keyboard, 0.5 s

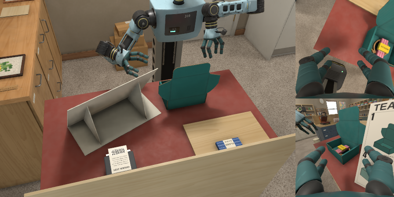R -38 817 1009, 89 18 -42, -43 8 -90, 93, tips 19 -54 131, 19 55 132, -19 55 132, -19 -55 132. L 345 813 1106, 16 90 -41, -80 -13 -58, 66, tips 19 40 131, 19 -42 132, -19 -41 131, -19 41 132. Base. Camera 975, 0 72 69, 100 0 0

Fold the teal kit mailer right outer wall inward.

R> d14 r8 s11 i8 e11 j9 x41 thumb 0 19 0 index 0 -17 0 middle 0 -17 0 ring 0 17 0 L> d26 r26 s43 i7 q12 j24 x40 thumb 0 -16 0 index 0 18 0 middle 0 17 0 ring 0 -17 0
